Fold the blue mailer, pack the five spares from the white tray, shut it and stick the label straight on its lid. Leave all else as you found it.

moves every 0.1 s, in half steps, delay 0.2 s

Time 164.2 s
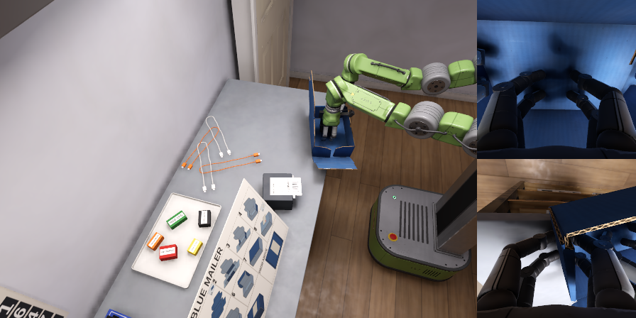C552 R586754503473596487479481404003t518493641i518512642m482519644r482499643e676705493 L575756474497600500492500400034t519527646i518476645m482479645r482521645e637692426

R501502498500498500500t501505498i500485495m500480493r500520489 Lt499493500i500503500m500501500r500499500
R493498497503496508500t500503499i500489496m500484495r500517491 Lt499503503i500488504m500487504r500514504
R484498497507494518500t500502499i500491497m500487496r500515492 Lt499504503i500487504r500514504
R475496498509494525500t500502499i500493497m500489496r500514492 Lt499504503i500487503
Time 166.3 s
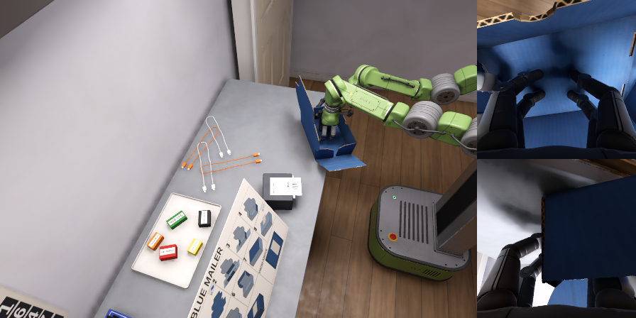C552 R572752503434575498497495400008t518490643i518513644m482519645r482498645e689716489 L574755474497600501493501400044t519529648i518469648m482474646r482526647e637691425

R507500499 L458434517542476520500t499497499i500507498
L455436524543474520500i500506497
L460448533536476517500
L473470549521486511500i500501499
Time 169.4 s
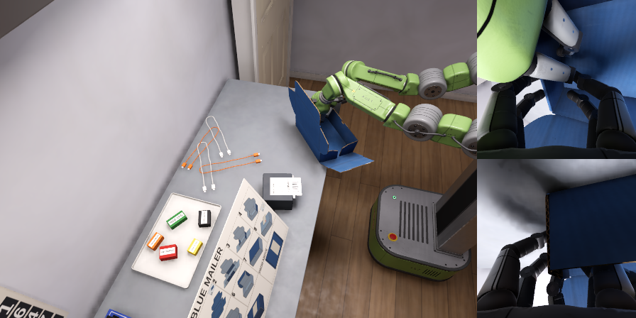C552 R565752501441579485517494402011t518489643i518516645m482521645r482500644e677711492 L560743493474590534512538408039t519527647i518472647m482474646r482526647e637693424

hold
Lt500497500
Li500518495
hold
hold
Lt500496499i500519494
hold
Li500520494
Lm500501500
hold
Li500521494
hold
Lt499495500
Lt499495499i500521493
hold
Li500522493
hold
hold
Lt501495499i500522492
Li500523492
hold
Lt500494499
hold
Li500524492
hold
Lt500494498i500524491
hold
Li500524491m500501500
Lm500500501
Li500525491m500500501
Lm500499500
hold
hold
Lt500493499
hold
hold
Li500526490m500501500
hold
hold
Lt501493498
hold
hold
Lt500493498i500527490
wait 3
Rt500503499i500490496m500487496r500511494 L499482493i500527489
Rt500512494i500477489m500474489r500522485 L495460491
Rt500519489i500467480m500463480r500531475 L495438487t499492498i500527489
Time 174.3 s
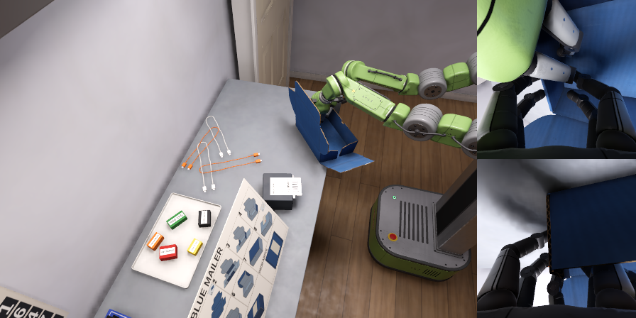C552 R565751500441579485517494402011t518489643i518516645m482521645r482500644e677711492 L560742493474591534512538408037t519526647i518473647m482474647r482526647e637693425

R507512505503504497500i500468481m500462480 L501428487
R520514510503514497500 L511442494500508500500
R534498508502524501500i500470483m500466482r500533474 L523476507499516497500t500503501i500488505
R544498510500530500500 L526488515501520498500t500506502i500478509
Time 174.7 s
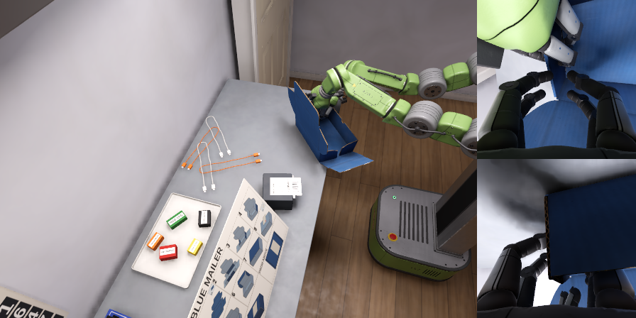C552 R565752501441579486515494401003t518494641i518513643m482519644r482501643e678712492 L559731491474591534512538408007t518520645i518497638m482474647r482526647e636688424

R544498510500530500500i500471483 L528490516500520500500i500477509
R542498509502530501500 L526500515500520500500
R542500509503530499500 L526506515500520500500
R543500512501530498500 L526514515500520500500t500501500
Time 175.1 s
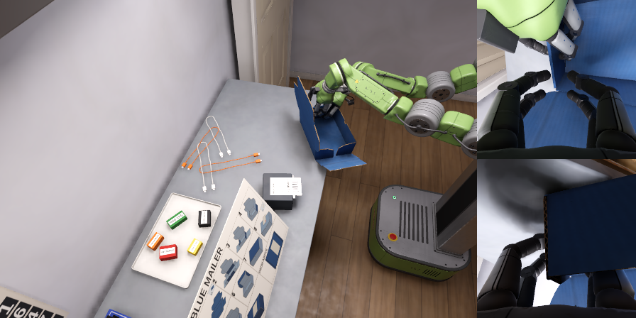C552 R573751504439579499494494400003t518494641i518513643m482519644r482501643e688715489 L564729494480591537499537407031t518525647i518478646m482474647r482526647e637688425

R541498511500528500500 L525518517500518500500
R542500509500528500500 L525524517500518500500
R540500508500528500500 L524522515500518500500
R526498506503518499500 L517514507
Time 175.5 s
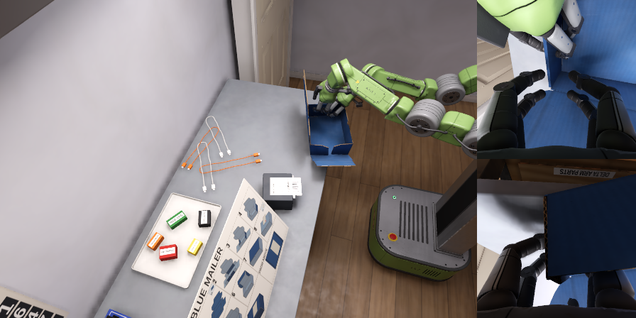C552 R582751506440579512473494404003t518494641i518513643m482519644r482501643e696716486 L570732498485591539486537408035t518526647i518475647m482474647r482526647e638690426

L508504501
hold
R501500498500500500500
R501500498
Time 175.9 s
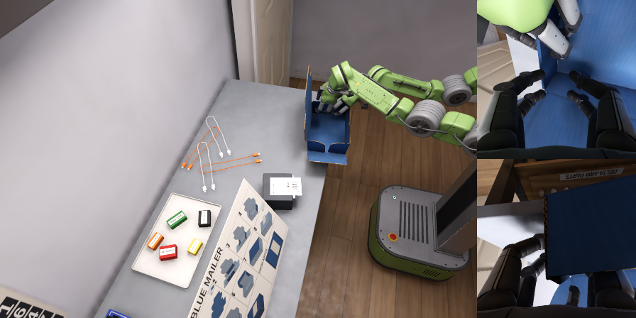C552 R587751508442579518463495407003t518494641i518513643m482519644r482500643e698716486 L572735500487591540480537409035t518526647i518475647m482474647r482526647e639691426

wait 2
Ri500471484m500466483r500534473
hold
R501500498 L503498497
L503496497500502500500
hold
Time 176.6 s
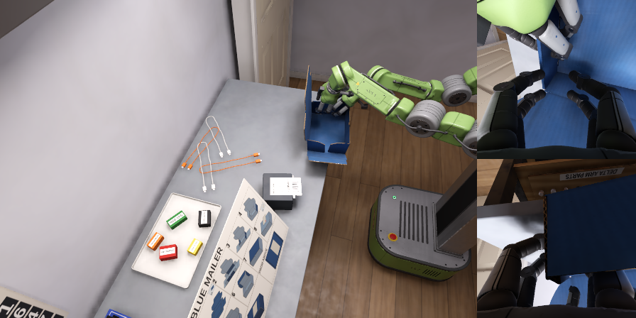C552 R586752508442579518463494407003t518494641i518513643m482519644r482500643e698716486 L572735500487591540480537409035t518526647i518475647m482474647r482526647e639691426

hold
hold
L497512503
L493524506
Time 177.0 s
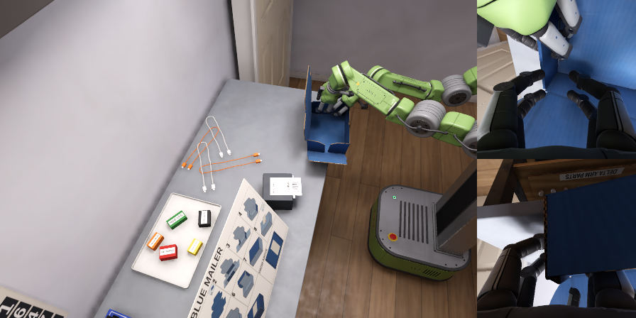C552 R586752508442579518463494407003t518494641i518513643m482519644r482500643e698716486 L573735500488591540479537409035t518526647i518475647m482474647r482526647e639690426

R501500498 L494526504502498501500
R501502498 L498518499
Rt500516491r500534471 L502518496
R501500498 L503518497i500497501
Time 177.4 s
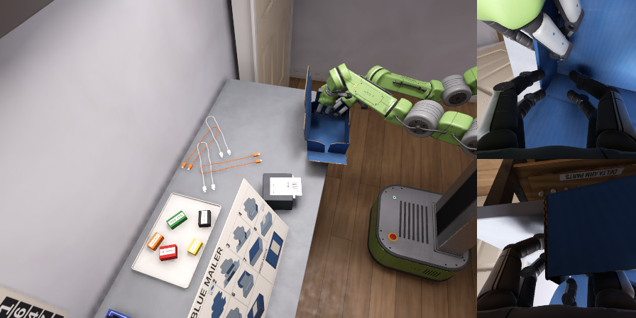C552 R586752508442579518463494407003t518493641i518513643m482519644r482500644e698717486 L571739501488591540480537409034t518526647i518476646m482474647r482526647e638692426

L503516497
R501500498 Li500494502
Li500493502
hold
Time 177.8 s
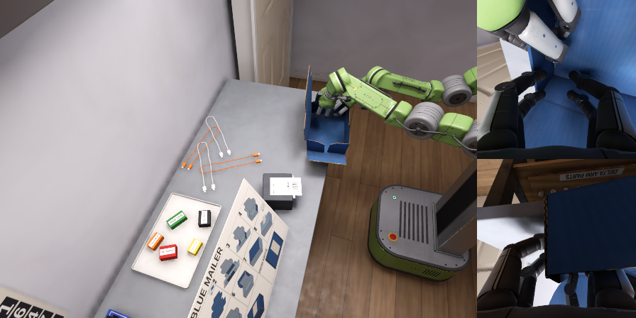C552 R586752508442579518463494407003t518494642i518513643m482519644r482500644e698717486 L571742500488591541480538410032t518526647i518478646m482474647r482526647e638693426

L502502496496500500500t500497500i500497502m500503500r500497500
L505506472476502494500t500496499i500503500m500506499r500494499
L509512443456504490500t500490497i500512496m500513496r500486496
L509512428448504489500t500499500i500501500m500501500r500499500
L509516428450504490500m500497501
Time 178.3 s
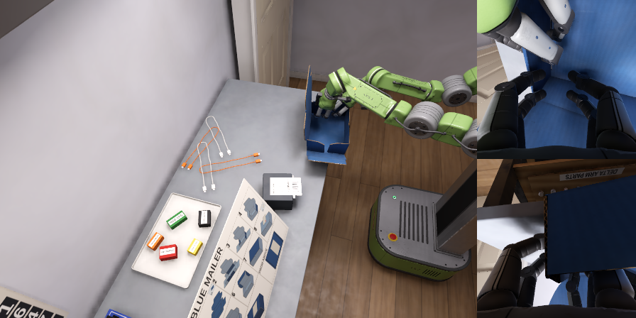C552 R586752508442579518463494407003t518494642i518513643m482519644r482500643e698717486 L572743496490595531480528406030t518523646i518477647m482478646r482523646e636689428

L507536447466502494500
L505556467482500497500
L503554484i500499500
L500536494
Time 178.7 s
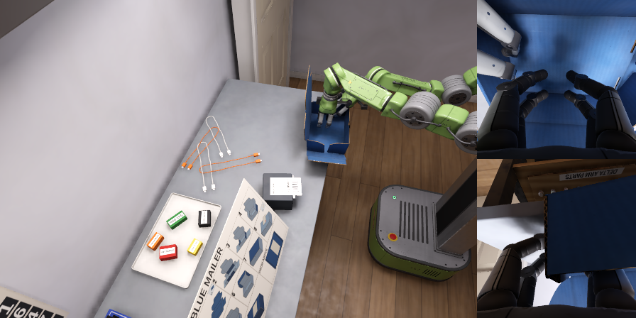C552 R586752508442579518463494407003t518494642i518513643m482519644r482500643e698717486 L573750483496600502478501402029t518522647i518478647m482478647r482522647e634687431

Rt500516490m500467484r500535470 L501530498
L502532496
L502534494
Lt500500501i500498501
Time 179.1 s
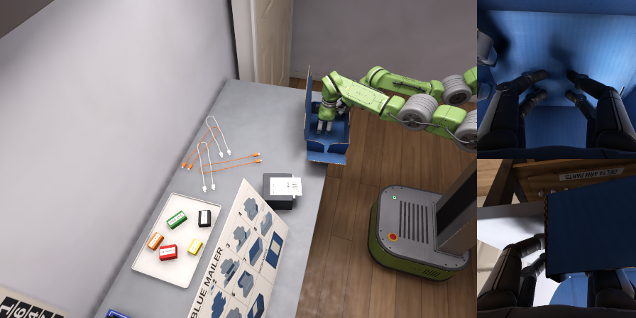C552 R586752508442579518463494407003t518494642i518513644m482519644r482500644e698716486 L573755482497600501478500402029t518523646i518478646m482477647r482523647e633687432

Lt500501501i500499501m500501500r500499500
Lt500497499i500505499m500507498r500494498
R501500498501500498500t500513492i500474486m500470486r500532474 Lt500494499i500510498m500512497r500489497
Rt500508496i500483492m500479492r500525482 Lt500493498i500511497m500512496r500488496
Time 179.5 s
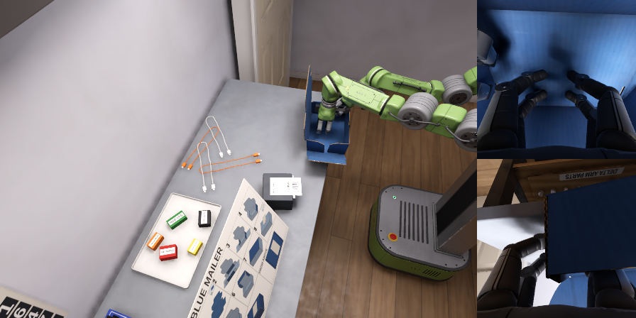C552 R586752508441579518463494407003t518494642i518513644m482519644r482500643e698717486 L573756482497600501478500402029t519523646i518478645m482477646r482522646e633687432

R498500499t500503498i500489496m500486496r500520487 Lt499491498i500512497m500510496r500489496
R492500499500494500500t500501500i500494498m500490498r500516490 Lt499494500i500506499m500504499r500496499
R483500499500488500500t500499500i500497499m500494499r500514492 Lt499497501i500499501m500498501r500502501
R476500501500486500500t500498501i500500501m500497500r500512493 Lt500505504i500488504m500487504r500514504
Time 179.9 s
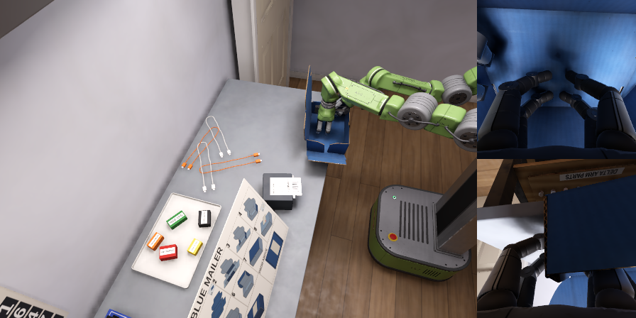C552 R586752508442579518463494407005t518492642i518513644m482519645r482500644e697717486 L572756481497600499478499402014t519519643i518489642m482490642r482510642e632687432

R471500501502486501500t500498501i500501501m500500501r500510495 Lt500506505i500487504m500487504r500513504
R470498498502486501500t500498501i500502501r500509496 L508528501t500507505i500486505
R470498498499484502500t500496502i500500499m500497499r500505499 Lt501507504i500487504m500492502r500506502
R471496497499484502500 Lt501507504i500488504m500494502r500504501
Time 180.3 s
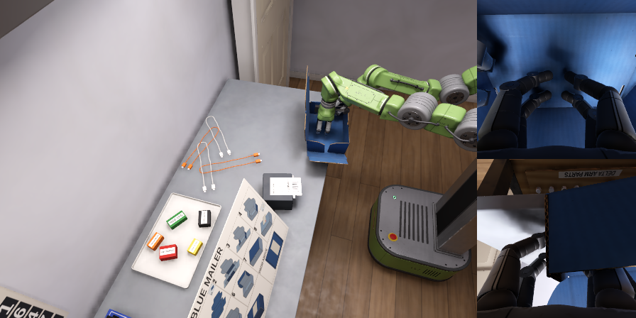C552 R583752508440579513472495404009t518490643i518515645m482520646r482498644e694716487 L572756482496600500478499402020t518520645i518484644m482481645r482520646e632687432

R473496497501486503500t500497501i500499499m500498499r500506498 Li500487504m500494502
R480498496i500501500r500507497 Lt501507504i500487504r500503501
Rt500499500 Lt501508503i500486503r500501500
R493498495500498500500t500499500m500501500r500508497 Li500486503r500499500
